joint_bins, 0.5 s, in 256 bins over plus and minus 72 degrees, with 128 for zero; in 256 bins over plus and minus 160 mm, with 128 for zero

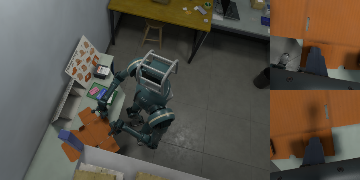R joints 20 21 -44 101 32 -82 26, 421 -71 22, 19 25 -95, 35 -92 -17, 0. L joints 7 16 -43 111 6 -89 62, 375 74 22, 33 -7 -94, 25 -95 16, 0. Torso joints 461. Base. Camera 408 484 1671, -20 -39 -90, -94 34 5

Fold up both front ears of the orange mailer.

133 133 130 139 125 114 133 0 132 131 129 140 128 106 129 0 127 128 128 128
